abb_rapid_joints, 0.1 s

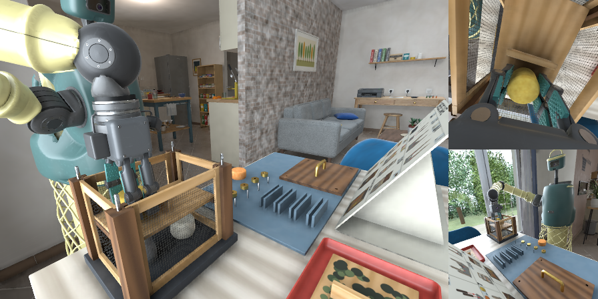R joints 139 55 39 113 -68 -74 -37, 666 -346 138, 1 0 -100, 98 -18 1, 47. Torso joints 490. Base. Camera 970 -546 328, -49 82 -29, 86 50 -3
MoveAbsJ [139.5,54.9,39.3,112.6,-68.5,-74.3,-37.0], vmax, fine, tool0;
g_MoveTo 47.1;
Set_torso [489.5];
Set_base [0.0,0.0,0.0];

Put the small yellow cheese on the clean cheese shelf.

g_MoveTo 72.3;
Set_base [0.0,0.1,0.0];
